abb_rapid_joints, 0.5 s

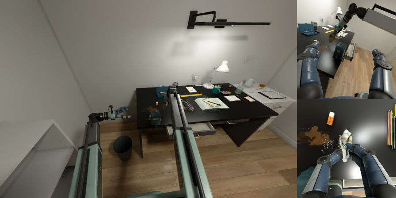R joints 9 95 262 2 -69 79, 825 -289 893, 43 -4 -90, 2 -100 5, 0, tips 0 -7 147, 12 4 147, -12 4 149. L joints 16 83 146 86 -94 7, 641 91 973, 21 -97 -7, -94 -22 25, 126, tips 0 75 145, 12 -74 147, -12 -74 147. Torso joints 549. Camera 47 -10 1535, 80 -9 -60, -11 -99 0
T_ROB_R: MoveAbsJ [9.3,94.6,261.8,1.8,-69.2,78.9], vmax, fine, tool0;
T_ROB_R: g_MoveTo 0.0;
T_ROB_R: Set_thumb [0.0,-6.9,146.7];
T_ROB_R: Set_index [11.5,4.5,146.8];
T_ROB_R: Set_middle [-11.5,4.5,148.5];
T_ROB_L: MoveAbsJ [16.4,83.1,146.0,85.5,-93.6,7.3], vmax, fine, tool0;
T_ROB_L: g_MoveTo 126.1;
T_ROB_L: Set_thumb [0.0,75.2,145.4];
T_ROB_L: Set_index [11.5,-74.1,146.5];
T_ROB_L: Set_middle [-11.5,-74.1,146.5];
Set_torso [548.8];

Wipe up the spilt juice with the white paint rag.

T_ROB_R: MoveAbsJ [9.1,95.5,263.4,1.4,-70.5,79.8], vmax, fine, tool0;
T_ROB_R: g_MoveTo 0.2;
T_ROB_R: Set_thumb [0.0,5.5,141.0];
T_ROB_R: Set_index [11.5,-2.4,143.8];
T_ROB_R: Set_middle [-11.5,-7.3,143.5];
